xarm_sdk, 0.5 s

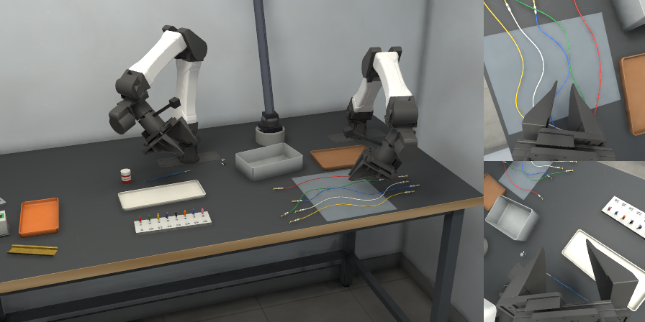R 259 -343 941, 38 55 -74, 75 -66 -10, 75. L 425 101 852, -21 -44 -87, -90 43 1, 25. Camera 1885 -661 1673, -87 26 -43, 29 96 -2
right.set_servo_cartesian([259.5, -343.0, 940.9, -172.5, -41.6, 43.8])
right.set_gripper_position(850)
left.set_servo_cartesian([424.6, 101.5, 852.4, 179.6, -29.1, -115.2])
left.set_gripper_position(288)

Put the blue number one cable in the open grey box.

right.set_servo_cartesian([259.4, -343.4, 940.9, -172.5, -41.6, 43.7])
left.set_servo_cartesian([423.2, 100.5, 841.5, 179.7, -29.0, -115.4])
left.set_gripper_position(292)
